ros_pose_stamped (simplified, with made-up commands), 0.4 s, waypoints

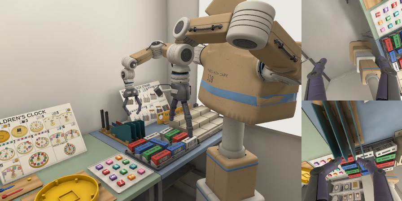R 392 -427 185, -4 29 -96, -100 -7 2, 37, tips 0 -33 146, 0 21 147. L 368 179 339, 0 0 -100, 0 -100 0, 126, tips 0 75 146, 0 -74 147. Base. Camera 665 817 636, -28 -92 -29, -95 30 -3
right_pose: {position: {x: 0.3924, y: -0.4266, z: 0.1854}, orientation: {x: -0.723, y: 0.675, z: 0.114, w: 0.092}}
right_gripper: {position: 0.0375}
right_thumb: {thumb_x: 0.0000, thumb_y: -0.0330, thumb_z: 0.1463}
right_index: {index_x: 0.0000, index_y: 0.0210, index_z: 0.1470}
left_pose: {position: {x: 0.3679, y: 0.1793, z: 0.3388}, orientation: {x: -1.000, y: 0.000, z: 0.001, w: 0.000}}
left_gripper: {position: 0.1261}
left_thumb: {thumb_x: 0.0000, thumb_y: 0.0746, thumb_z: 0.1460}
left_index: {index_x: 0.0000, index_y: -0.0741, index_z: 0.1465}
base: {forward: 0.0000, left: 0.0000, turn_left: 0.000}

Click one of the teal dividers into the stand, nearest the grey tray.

right_pose: {position: {x: 0.3787, y: -0.4736, z: 0.1496}, orientation: {x: -0.820, y: 0.546, z: 0.144, w: 0.093}}
right_gripper: {position: 0.0146}
right_thumb: {thumb_x: 0.0000, thumb_y: -0.0169, thumb_z: 0.1448}
right_index: {index_x: 0.0000, index_y: 0.0091, index_z: 0.1445}
left_pose: {position: {x: 0.3683, y: 0.1794, z: 0.3384}, orientation: {x: -1.000, y: 0.000, z: 0.001, w: 0.000}}
base: {forward: 0.0002, left: -0.0002, turn_left: 0.000}
